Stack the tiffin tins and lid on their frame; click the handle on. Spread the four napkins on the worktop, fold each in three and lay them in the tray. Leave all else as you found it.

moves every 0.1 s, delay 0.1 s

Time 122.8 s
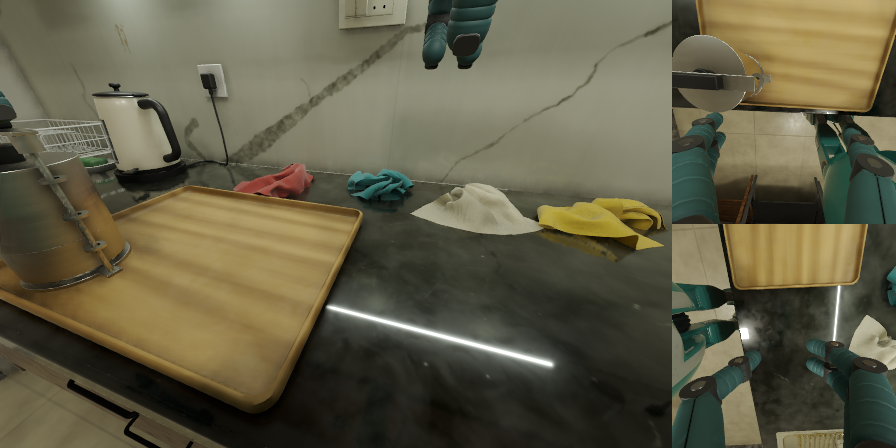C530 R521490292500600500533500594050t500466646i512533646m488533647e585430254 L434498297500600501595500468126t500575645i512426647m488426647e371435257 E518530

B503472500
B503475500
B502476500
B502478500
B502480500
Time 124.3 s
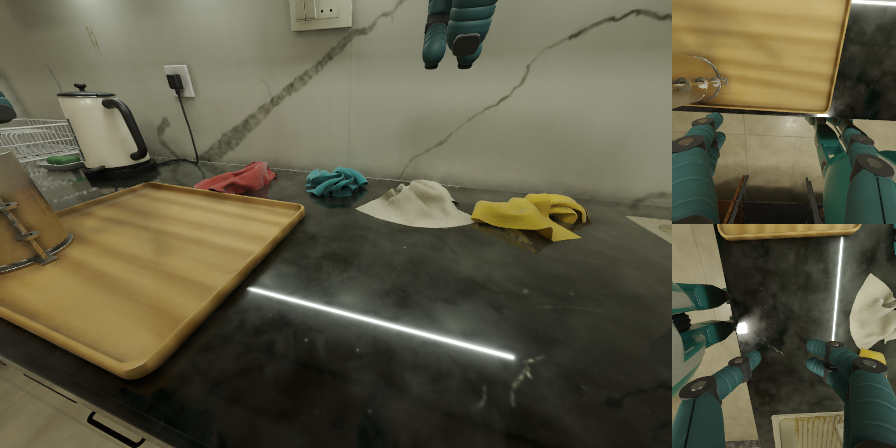C530 R517487293500600500531500595050t500466646i512533646m488533647e582427256 L430496296500600501595500470126t500575645i512426647m488426647e367432255 E518530

E496503
E478515
E453531
E434543
E436542
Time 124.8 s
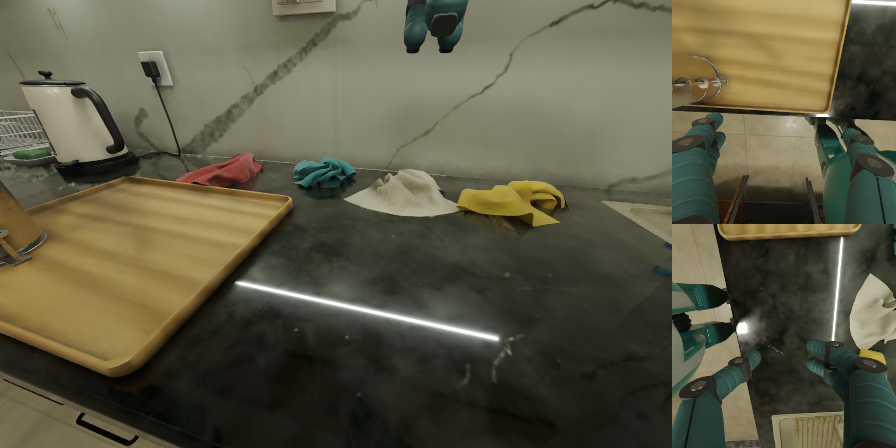C532 R516491293500600500526500597050t500466646i512533646m488533647e582431259 L428500291500600501597500475126t500575645i512426647m488426647e368436246 E515532

E457529
hold
hold
hold
hold
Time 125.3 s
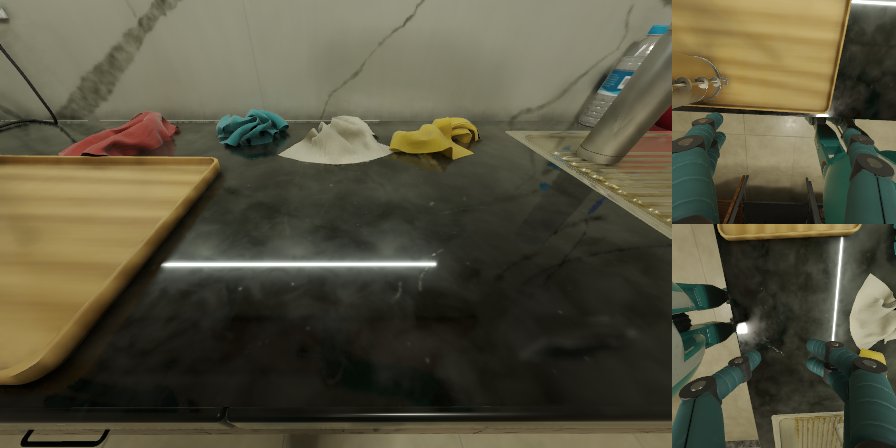C542 R491488297500600500500500600050t500466646i512533646m488533647e564428281 L407496272500600501600500501126t500575645i512426647m488426647e361433214 E500542

hold
hold
R501500502500498500500t500505500i500496501m500495500 Lt500495500i500505500m500505500
R502501504501495500500 Lt500488500i500512500m500512500
R504503506501492499500t500505500i500495500m500495500 Lt500488500i500512500m500512500
R505504507501489499500t500505499i500496499m500496499 Lt500490500i500511500m500511500
